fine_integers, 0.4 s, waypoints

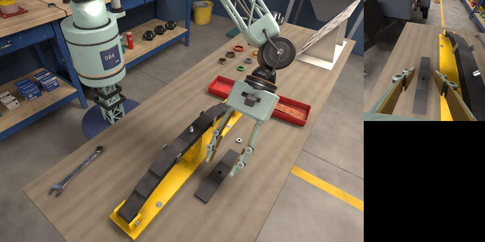R 1025 -273 69, 1 -60 -80, -100 -2 0, 69. Camera 1173 -673 645, -43 56 -71, 78 62 2
102468,-27313,6911,18754,-18382,6207,6943

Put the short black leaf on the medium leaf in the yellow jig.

102484,-27271,3669,18751,-18378,6197,6944
